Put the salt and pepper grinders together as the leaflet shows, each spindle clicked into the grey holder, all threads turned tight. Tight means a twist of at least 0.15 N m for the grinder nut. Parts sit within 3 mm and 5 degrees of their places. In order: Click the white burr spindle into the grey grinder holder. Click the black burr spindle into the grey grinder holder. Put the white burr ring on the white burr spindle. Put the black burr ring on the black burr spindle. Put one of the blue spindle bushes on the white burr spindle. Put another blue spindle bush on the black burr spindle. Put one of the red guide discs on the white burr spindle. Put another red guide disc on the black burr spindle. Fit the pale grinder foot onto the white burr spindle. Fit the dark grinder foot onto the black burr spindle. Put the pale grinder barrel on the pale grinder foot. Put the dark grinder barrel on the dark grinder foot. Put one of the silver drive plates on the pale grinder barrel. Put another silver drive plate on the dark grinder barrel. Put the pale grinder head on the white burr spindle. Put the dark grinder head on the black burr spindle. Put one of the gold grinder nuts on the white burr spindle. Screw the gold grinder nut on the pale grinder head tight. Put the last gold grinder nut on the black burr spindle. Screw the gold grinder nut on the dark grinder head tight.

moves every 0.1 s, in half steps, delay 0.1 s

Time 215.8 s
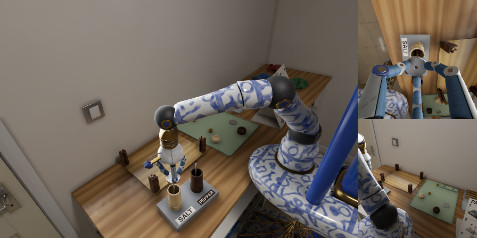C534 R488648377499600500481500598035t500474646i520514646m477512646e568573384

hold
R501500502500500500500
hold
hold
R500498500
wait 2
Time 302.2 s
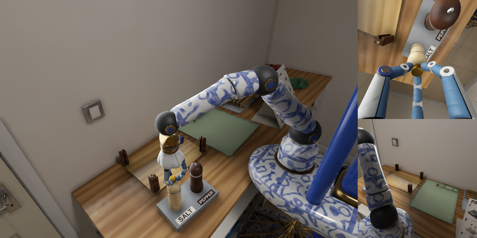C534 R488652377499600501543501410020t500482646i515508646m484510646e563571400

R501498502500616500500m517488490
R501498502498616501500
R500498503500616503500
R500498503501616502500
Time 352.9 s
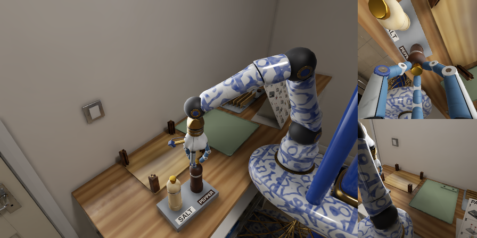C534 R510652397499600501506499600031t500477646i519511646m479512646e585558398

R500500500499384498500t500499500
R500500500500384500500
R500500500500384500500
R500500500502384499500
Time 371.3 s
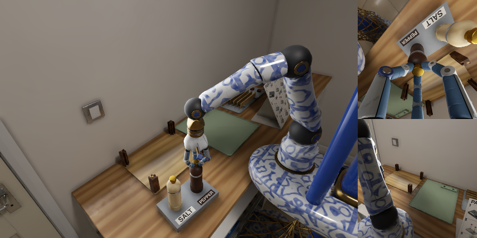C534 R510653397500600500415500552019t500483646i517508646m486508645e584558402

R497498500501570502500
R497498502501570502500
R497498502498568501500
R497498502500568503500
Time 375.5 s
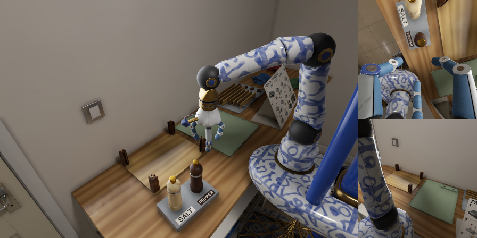C534 R522627398500600500504500600070t500457646i537521646m463521647e601551407

hold
hold
hold
hold
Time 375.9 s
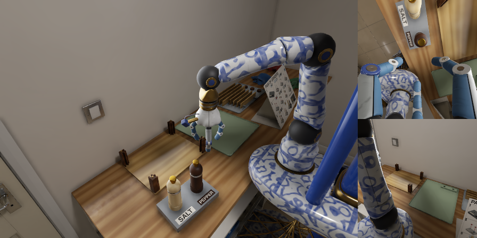C534 R522627398500600500504500600070t500457646i537521646m463521647e601551407

done
